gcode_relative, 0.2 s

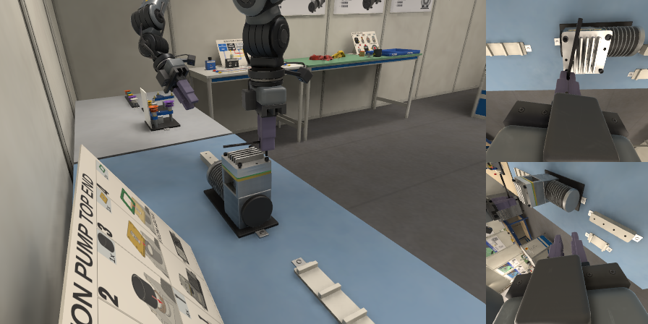R 299 -293 227, 0 71 -70, 0 -70 -71, 20. L 374 41 201, -1 0 -100, -57 -82 0, 4. Base. Camera 854 408 434, -67 -61 -42, -66 75 -3

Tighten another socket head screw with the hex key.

T2 G91 G1 X0.1 Y-0.3 Z0.4 A0.0 B-0.1 C3.0 S0.0
